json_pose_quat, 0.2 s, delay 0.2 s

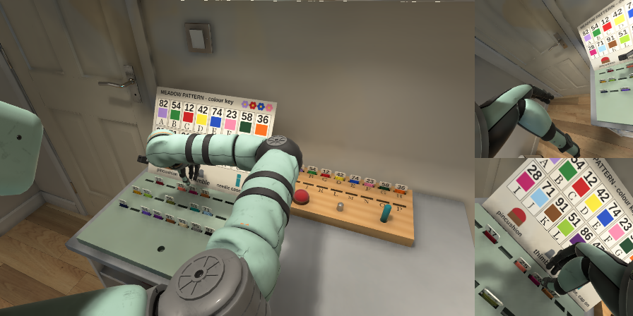R 616 -196 79, -1 0 -100, 83 -56 -1, 14, tips 13 26 104, 20 53 105, 5 53 106. L 447 124 344, 0 0 -100, -98 -19 0, 81, tips 13 10 103, 18 -89 104, 3 -90 105. Base. Camera -72 -242 639, 80 -12 -59, -18 -98 -5
{"right": {"position": [0.616, -0.196, 0.079], "rotation": [0.003, -0.883, -0.469, 0.002], "gripper": 0.014, "thumb": [0.013, 0.026, 0.104], "index": [0.020, 0.053, 0.105], "middle": [0.005, 0.053, 0.106]}, "left": {"position": [0.447, 0.124, 0.344], "rotation": [0.002, -0.770, 0.638, 0.001], "gripper": 0.081, "thumb": [0.013, 0.010, 0.103], "index": [0.018, -0.089, 0.104], "middle": [0.003, -0.090, 0.105]}, "base": [0.000, 0.000, 0.000]}

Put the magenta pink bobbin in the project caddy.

{"right": {"position": [0.616, -0.197, 0.065], "rotation": [0.001, -0.883, -0.469, -0.001], "gripper": 0.015}, "left": {"position": [0.446, 0.124, 0.344]}}
